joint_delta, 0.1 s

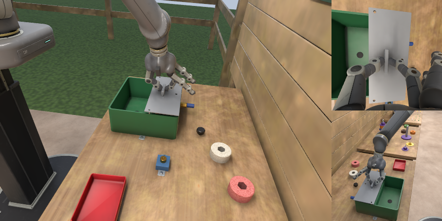R joints 24 44 32 106 -14 32 -4, 620 103 160, 11 32 -94, 99 -1 11, 6, tips 0 -17 175, 30 118 163, 0 13 177, -30 117 163. Torso joints 884. Base. Camera 693 -637 565, -6 82 -58, 99 12 6

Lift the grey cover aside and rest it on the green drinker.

R514471512530509500499494t500517493i500492506m500475488r500492506 B500500500
